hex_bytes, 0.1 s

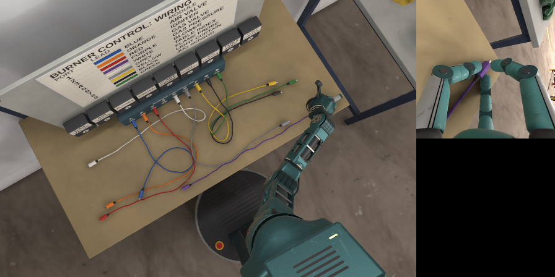R 503 1261 314, 69 62 37, 69 -39 -61, 18, tips 0 -16 152, 16 9 152, -15 9 152. Base. Camera 1281, 0 99 13, 100 0 0

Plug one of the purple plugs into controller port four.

800800800800800800EAD8008008007EB7F77FB800800800800800800
